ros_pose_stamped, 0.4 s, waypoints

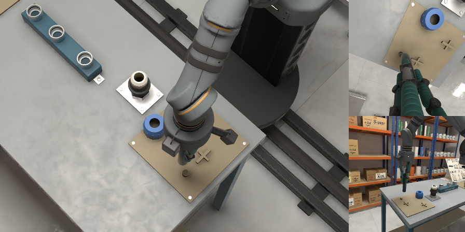R 540 194 148, 1 1 -100, -35 -94 -1, 23. Camera 881 445 1404, -28 -24 -93, -70 71 3
pose: {position: {x: 0.5396, y: 0.1942, z: 0.1482}, orientation: {x: -0.984, y: 0.175, z: -0.002, w: 0.004}}
gripper: {position: 0.0235}

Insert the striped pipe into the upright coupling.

pose: {position: {x: 0.4921, y: 0.0424, z: 0.1982}, orientation: {x: -0.984, y: 0.176, z: 0.000, w: 0.002}}
gripper: {position: 0.0178}
